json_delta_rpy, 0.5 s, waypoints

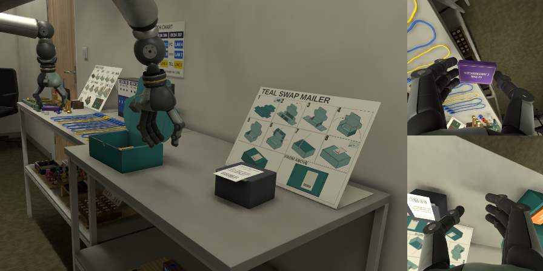R 549 -300 145, 21 0 -98, -33 94 -7, 40, tips 0 -30 145, 23 28 146, 0 28 146, -23 27 146. L 537 515 127, 7 10 -99, -86 52 -1, 65, tips 0 45 145, 23 -41 146, 0 -38 147, -23 -38 147. Base. Camera 19 -1036 367, 65 72 -22, 75 -66 4

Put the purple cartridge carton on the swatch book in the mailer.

{"right": {"position": {"x": 0.6, "y": -0.8, "z": -0.6}, "thumb": {"thumb_x": 0.0, "thumb_y": 0.1, "thumb_z": 0.1}, "index": {"index_x": 0.0, "index_y": -0.6, "index_z": 0.3}, "middle": {"middle_x": 0.0, "middle_y": 0.1, "middle_z": -0.1}, "ring": {"ring_x": 0.0, "ring_y": -0.1, "ring_z": 0.4}}, "left": {"position": {"x": 22.3, "y": -178.1, "z": -1.8}, "rotation": {"roll": -0.2, "pitch": -0.2, "yaw": -16.6}, "grip": 0.40, "thumb": {"thumb_x": 0.0, "thumb_y": -9.0, "thumb_z": -0.4}, "index": {"index_x": 0.0, "index_y": -0.1, "index_z": -0.1}, "middle": {"middle_x": 0.0, "middle_y": 6.8, "middle_z": -0.5}, "ring": {"ring_x": 0.0, "ring_y": 6.8, "ring_z": -0.1}}, "base": {"forward": -0.1, "left": -0.1, "turn_left": 0.0}}
